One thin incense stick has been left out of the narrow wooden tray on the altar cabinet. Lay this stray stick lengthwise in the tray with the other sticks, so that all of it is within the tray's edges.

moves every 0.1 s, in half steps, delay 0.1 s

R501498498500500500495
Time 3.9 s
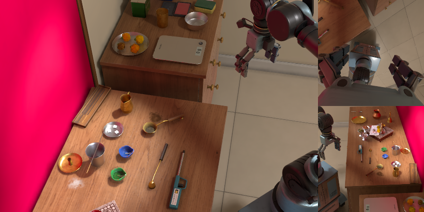C547 R572740520501600499585500553120

R492500494500502500500
R479502488500504500493
R453508476500506500500
R427514466500510500494
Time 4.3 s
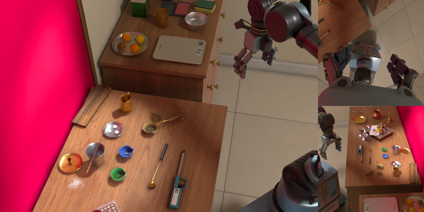C547 R570740519501600499586500552110

R405520459499514502500
R396520455501516503494
R393520451501518503500
R392520450499518502495
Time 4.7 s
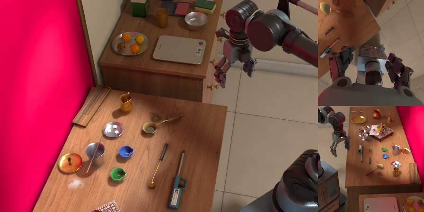C547 R548745510501600500591499542100

R391522451498518503500
R388522452498516503494
R391522451498516503500
R391522451499516502495
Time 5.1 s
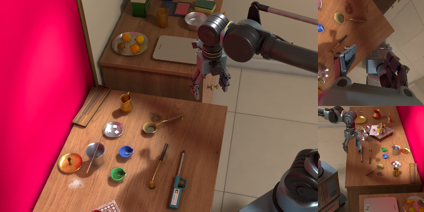C547 R526750500501600500595499530090

R391522451499518502500
R391522451499518502494
R391520451498518503500
R391520451498516503495
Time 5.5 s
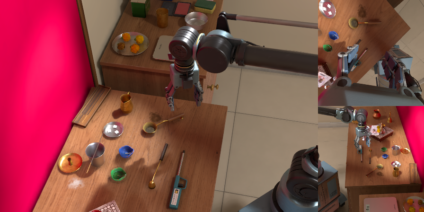C547 R506754492501600500598499520080

R390522453499516502500
R390522453499516502494
R390522453499518502500
R391522451499518502495
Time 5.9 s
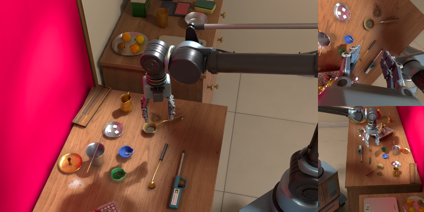C547 R484759483501600500600499509070

R390522453499518502500
R390522453499516502495
R391522454499516502500
R391522454499518502494
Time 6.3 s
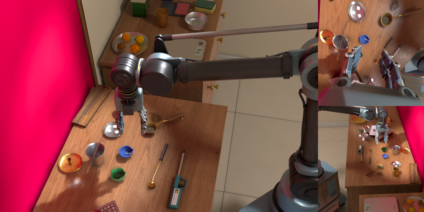C547 R462764473501600500600499497060

R396520455501518503500
R399520457501516503495
R410518462499514502500
R423516468499512502500
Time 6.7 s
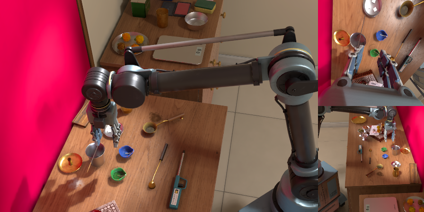C547 R441768465500600500599500485050

R440510475499510502500
R454508479
R465506484499504502500
R477504487500504500500
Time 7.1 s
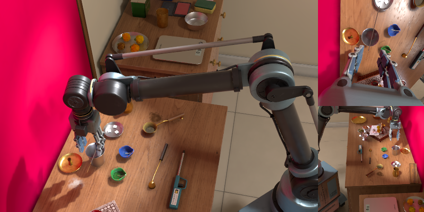C547 R430771460500600500598500479050

R486500493
hold
hold
hold
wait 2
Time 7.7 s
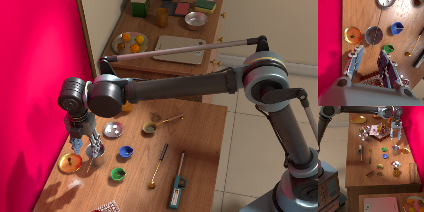C547 R427771459500600500597500478050

hold
hold
R502496497
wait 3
R502510494502500501490
R502524487501500503480
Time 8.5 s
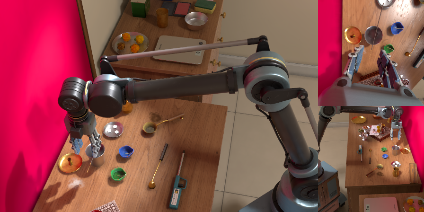C547 R427771459500600500597500478050

R502542479
R503552478500500500485
R502554482
R502546487
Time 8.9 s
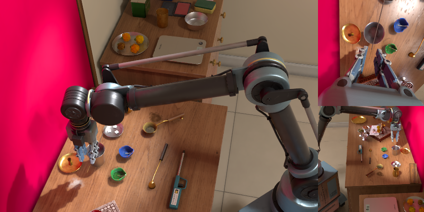C547 R427779456499600500598501478022

R500534493
R501522496500498500500
R501510498
R501502498
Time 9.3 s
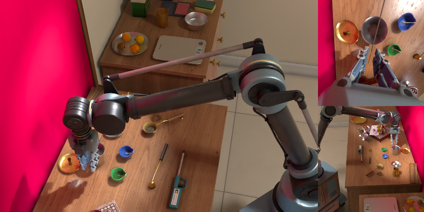C547 R427787454500600500598500478020

hold
hold
R501498498500500500480
hold
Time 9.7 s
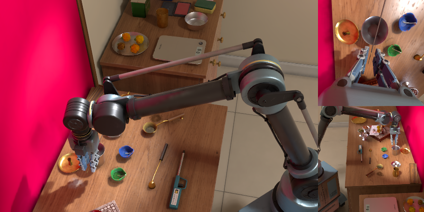C547 R427788454500600500598500479020

hold
hold
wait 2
R501484498
R499468504
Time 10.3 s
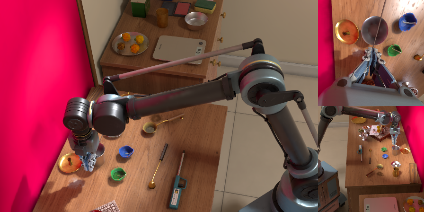C547 R427788454500600500598500479002

R495458533501504503500
R489460564500506507500
R481472593501506510500
R480488607502506511500
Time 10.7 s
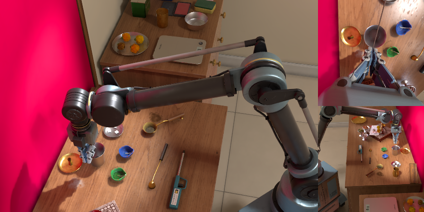C547 R426780463497600500597503476002

R477498614502508511500
R477498614502510511500
R477498614502510511500
R478498613502508511500
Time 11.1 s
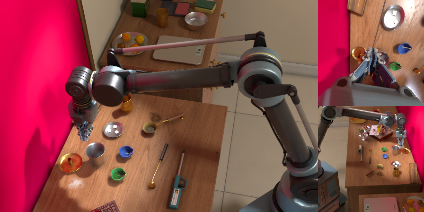C547 R421780483491600500595509471002

R479500615502508511500
R477504614504508512500
R480518607502508511500
R480534595502506508500
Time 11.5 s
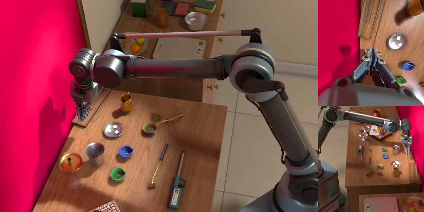C547 R417780506484599502593516466002

R486548572502504504500
R491552549
R495540526
R498526513
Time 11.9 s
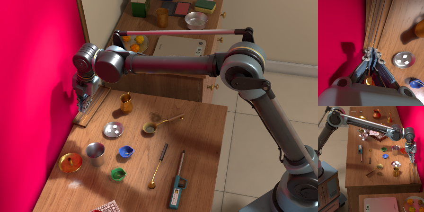C547 R413790523480598503591520464002

R501510503
hold
hold
hold
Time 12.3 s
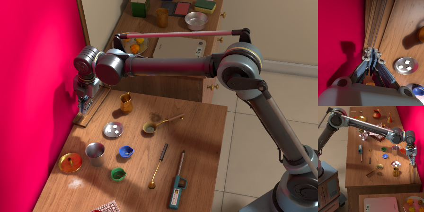C547 R413793524480598504591520464002

R497512498
R494526498
R493534500
R496532499
R496526499
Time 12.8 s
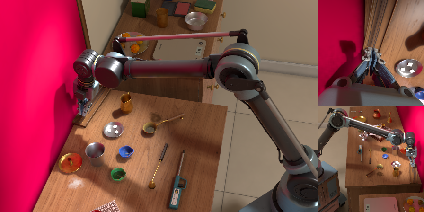C547 R412797524480598504591520464002

R497520498
hold
hold
R501498498
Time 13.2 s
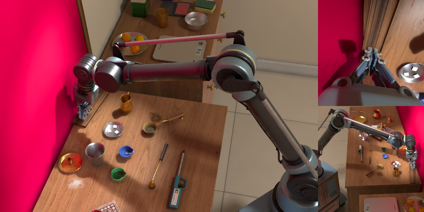C547 R411802524480598504591520464002

hold
hold
R500496500500500500510
R500496500500500500503
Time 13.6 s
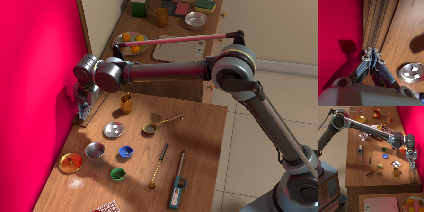C547 R411802524480598503591520464002

R501490498
R505480496
R512458496500500500539
R523434494
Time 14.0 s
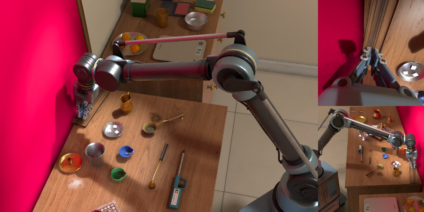C547 R412798524480598503591520464011

R535420490499500494540
R544422488498500484540
R545436489497500476540
R544450488497500476540
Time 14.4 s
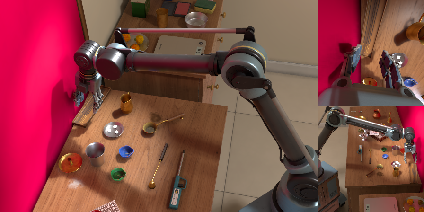C547 R419785523487599502592513463074

R535464490496500481536
R525476491497500486500
R513486494
hold
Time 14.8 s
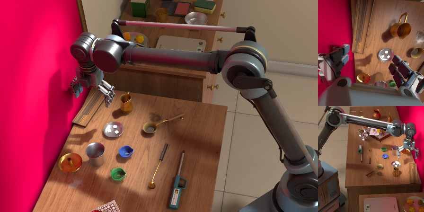C547 R426778521499600500593501463120

hold
hold
hold
hold
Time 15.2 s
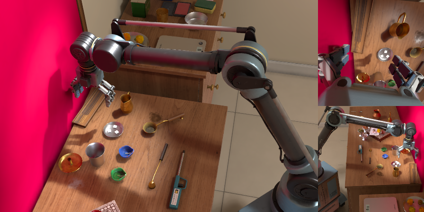C547 R426778521499600500593501463120

hold
hold
hold
hold
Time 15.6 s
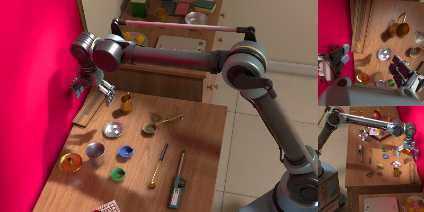C547 R426778521499600500593501463120

done
